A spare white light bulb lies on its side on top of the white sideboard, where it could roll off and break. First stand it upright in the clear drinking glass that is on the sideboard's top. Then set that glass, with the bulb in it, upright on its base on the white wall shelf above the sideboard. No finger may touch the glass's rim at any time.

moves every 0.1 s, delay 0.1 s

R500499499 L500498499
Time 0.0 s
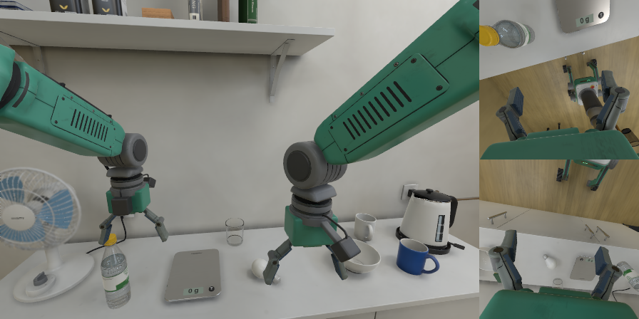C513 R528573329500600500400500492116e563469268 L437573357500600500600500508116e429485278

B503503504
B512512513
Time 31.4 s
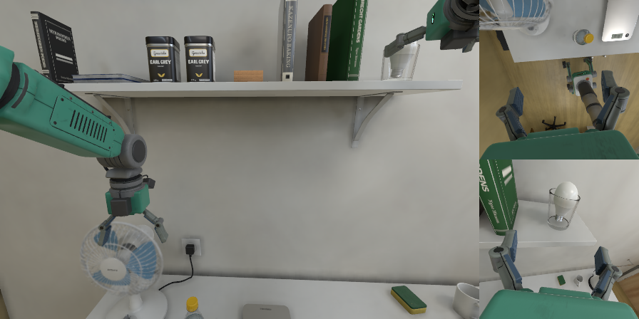C513 R597467371530524592595500469116e631500271 L437574357500600500600500508116e428485278

hold
hold
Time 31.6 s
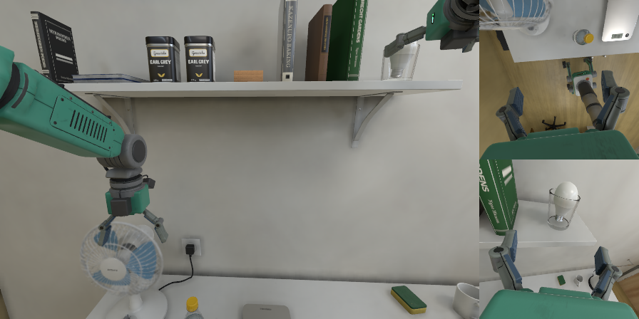C513 R597467371530524592595500469116e631500271 L437574357500600500600500508116e428485278

done
